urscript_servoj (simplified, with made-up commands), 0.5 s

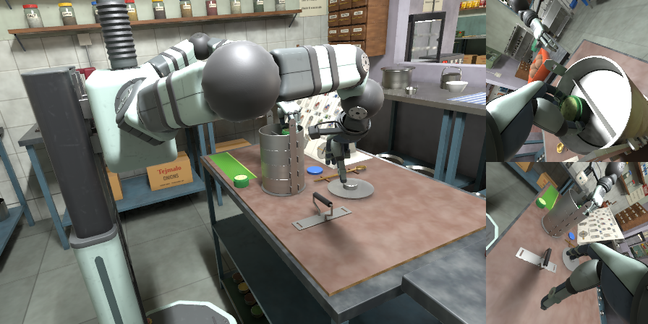R joints 140 72 41 106 51 -34 -116, 442 -309 976, 1 1 -100, 37 93 1, 81, tips 13 -10 103, 20 89 104, 5 90 105, -8 34 55. L joints 114 27 64 95 32 -24 -93, 504 9 976, 7 -1 -100, -9 100 -2, 31, tips 12 -11 104, 13 -71 106, 5 -38 53, -8 -36 47. Torso joints 718. Base. Camera 32 -829 1268, 32 87 -37, 92 -37 -9
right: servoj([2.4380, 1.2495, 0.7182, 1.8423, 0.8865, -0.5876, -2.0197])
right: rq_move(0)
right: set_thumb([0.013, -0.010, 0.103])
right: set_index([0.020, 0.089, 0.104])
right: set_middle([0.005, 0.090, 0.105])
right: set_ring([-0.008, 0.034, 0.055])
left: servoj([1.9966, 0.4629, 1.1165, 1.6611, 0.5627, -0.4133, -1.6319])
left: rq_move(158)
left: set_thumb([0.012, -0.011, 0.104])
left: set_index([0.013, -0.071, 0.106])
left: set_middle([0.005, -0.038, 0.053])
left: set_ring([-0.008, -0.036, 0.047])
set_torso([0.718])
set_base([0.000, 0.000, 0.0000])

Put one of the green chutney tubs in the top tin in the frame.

right: set_thumb([0.013, -0.011, 0.103])
left: servoj([1.9857, 0.4629, 1.1101, 1.6626, 0.5533, -0.4017, -1.6373])
left: rq_move(153)
left: set_thumb([0.013, -0.010, 0.104])
left: set_index([0.013, -0.072, 0.106])
left: set_middle([0.005, -0.037, 0.054])
left: set_ring([-0.008, -0.035, 0.048])
set_base([0.000, 0.000, -0.0004])
